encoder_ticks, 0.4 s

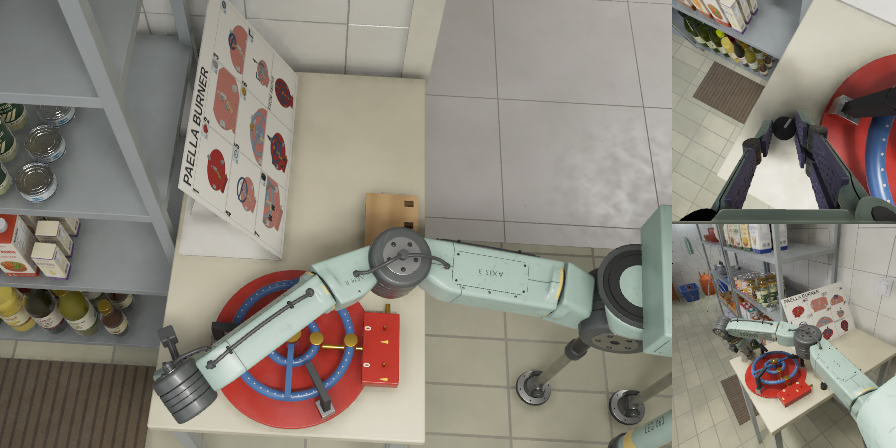R joints 5 99 -96 54 77 -97 -77, 906 162 29, 23 -34 -91, -84 -55 0, 28. Torso joints 587. Camera 628 482 1323, 5 -44 -90, -99 -15 3
2107,3178,958,2658,2926,947,1174,28,587

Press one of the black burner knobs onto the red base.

2098,3234,965,2631,2963,913,1132,0,587
